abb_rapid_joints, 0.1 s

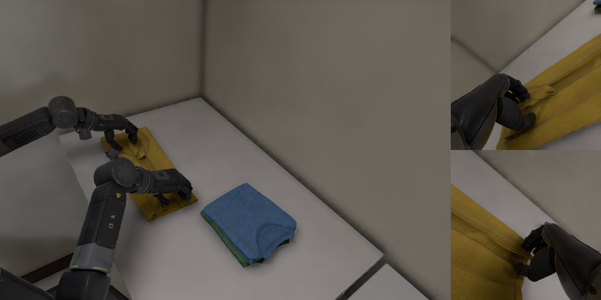R joints 17 11 -50 106 -19 -77 53, 436 -18 34, 21 0 -98, 98 0 21, 31, tips 15 24 124, 21 70 126, 4 70 126, -12 70 122, -28 72 109. L joints -12 15 0 122 8 -57 10, 405 259 43, 25 0 -97, -97 -1 -25, 31, tips 15 -24 124, 21 -70 126, 4 -70 125, -13 -70 122, -28 -72 109. Torso joints 339. Base. Camera 194 -532 682, 48 60 -64, 82 -57 8
T_ROB_R: MoveAbsJ [16.7,10.7,-50.1,105.6,-19.3,-76.6,52.7], vmax, fine, tool0;
T_ROB_R: g_MoveTo 30.8;
T_ROB_R: Set_thumb [14.7,23.8,124.3];
T_ROB_R: Set_index [21.4,69.5,125.6];
T_ROB_R: Set_middle [4.0,69.6,125.6];
T_ROB_R: Set_ring [-12.2,70.5,121.8];
T_ROB_R: Set_little [-27.8,72.1,109.3];
T_ROB_L: MoveAbsJ [-11.8,15.5,0.2,122.0,8.1,-57.3,9.8], vmax, fine, tool0;
T_ROB_L: g_MoveTo 30.8;
T_ROB_L: Set_thumb [14.8,-24.1,124.3];
T_ROB_L: Set_index [20.8,-69.9,125.5];
T_ROB_L: Set_middle [4.2,-69.9,125.2];
T_ROB_L: Set_ring [-12.5,-69.8,122.0];
T_ROB_L: Set_little [-27.7,-72.0,109.4];
Set_torso [339.5];
Set_base [0.0,0.0,0.0];

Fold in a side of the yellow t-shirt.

T_ROB_R: MoveAbsJ [17.1,10.2,-49.1,106.1,-16.0,-79.0,51.1], vmax, fine, tool0;
T_ROB_R: g_MoveTo 30.9;
T_ROB_R: Set_thumb [14.8,23.6,124.3];
T_ROB_R: Set_index [21.4,68.9,125.5];
T_ROB_R: Set_middle [4.0,69.0,125.5];
T_ROB_R: Set_little [-27.8,72.3,109.3];
T_ROB_L: MoveAbsJ [-12.0,15.8,0.2,123.5,8.6,-61.0,10.1], vmax, fine, tool0;
T_ROB_L: g_MoveTo 31.0;
T_ROB_L: Set_thumb [14.9,-24.1,124.3];
T_ROB_L: Set_middle [4.2,-69.9,125.1];
T_ROB_L: Set_little [-27.6,-71.6,109.4];
